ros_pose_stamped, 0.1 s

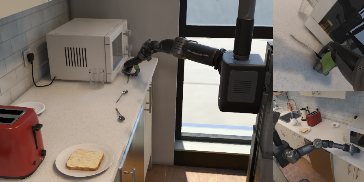R 600 -468 1, 8 1 -100, 99 7 8, 9, tips 19 32 96, 21 64 96, 6 50 69, -12 46 62, -26 44 57. Camera 236 1319 683, 16 -91 -39, -98 -17 -1
pose: {position: {x: 0.6000, y: -0.4682, z: 0.0012}, orientation: {x: 0.683, y: 0.729, z: 0.030, w: 0.028}}
gripper: {position: 0.0093}
thumb: {thumb_x: 0.0185, thumb_y: 0.0317, thumb_z: 0.0964}
index: {index_x: 0.0213, index_y: 0.0643, index_z: 0.0960}
middle: {middle_x: 0.0064, middle_y: 0.0501, middle_z: 0.0688}
ring: {ring_x: -0.0120, ring_y: 0.0464, ring_z: 0.0623}
little: {little_x: -0.0257, little_y: 0.0440, little_z: 0.0569}

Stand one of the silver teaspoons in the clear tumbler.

pose: {position: {x: 0.5995, y: -0.4681, z: 0.0063}, orientation: {x: 0.683, y: 0.729, z: 0.030, w: 0.028}}
gripper: {position: 0.0076}
thumb: {thumb_x: 0.0185, thumb_y: 0.0341, thumb_z: 0.0974}
index: {index_x: 0.0217, index_y: 0.0619, index_z: 0.0966}
middle: {middle_x: 0.0064, middle_y: 0.0501, middle_z: 0.0706}
ring: {ring_x: -0.0120, ring_y: 0.0464, ring_z: 0.0637}
little: {little_x: -0.0257, little_y: 0.0440, little_z: 0.0583}
